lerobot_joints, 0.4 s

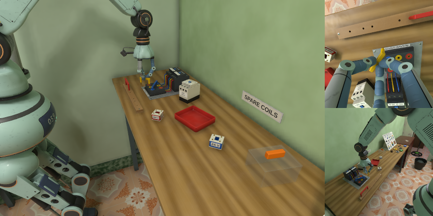R joints -17 34 96 -7 46 -36, 482 142 114, -4 -7 -100, 52 85 -8, 4, tips 0 -14 146, 5 5 145, -6 6 144. Torso joints 289. Base. Camera 428 -759 462, 12 85 -51, 98 -17 -5
{"j1.pos": -17.4, "j2.pos": 34.3, "j3.pos": 96.3, "j4.pos": -7.1, "j5.pos": 46.0, "j6.pos": -36.2, "grip.pos": 3, "thumb_x.pos": 0.0, "thumb_y.pos": -13.8, "thumb_z.pos": 145.8, "index_x.pos": 5.4, "index_y.pos": 5.5, "index_z.pos": 144.8, "middle_x.pos": -5.6, "middle_y.pos": 5.6, "middle_z.pos": 144.0, "t1.pos": 288.6, "forward.pos": 0.0, "left.pos": 0.0, "turn_left.pos": 0.0}

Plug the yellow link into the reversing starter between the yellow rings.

{"j1.pos": -21.4, "j2.pos": 39.8, "j3.pos": 86.0, "j4.pos": -8.3, "j5.pos": 49.2, "j6.pos": -63.2, "grip.pos": 4, "thumb_x.pos": 0.0, "thumb_y.pos": 4.4, "thumb_z.pos": 135.5, "index_x.pos": -13.3, "index_y.pos": -7.7, "index_z.pos": 129.9, "middle_x.pos": 12.1, "middle_y.pos": -6.9, "middle_z.pos": 130.3, "t1.pos": 288.6, "forward.pos": 0.0, "left.pos": 0.0, "turn_left.pos": 0.0}
